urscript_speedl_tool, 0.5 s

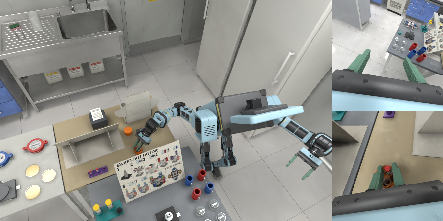R -148 1435 799, -52 68 -52, -70 0 71, 21. L 741 1109 498, -68 49 -55, -63 0 78, 81. Base. Camera 1483, 4 78 62, 100 -5 0

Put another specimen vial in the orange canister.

speedl(in_tool([0.068, 0.012, -0.021, -0.03, 0.00, 0.02]), a=5) # right
rq_move(200) # right
speedl(in_tool([0.000, 0.000, 0.000, 0.00, 0.00, 0.00]), a=5) # left
rq_move(67) # left
set_base([0.000, 0.000, 0.000])
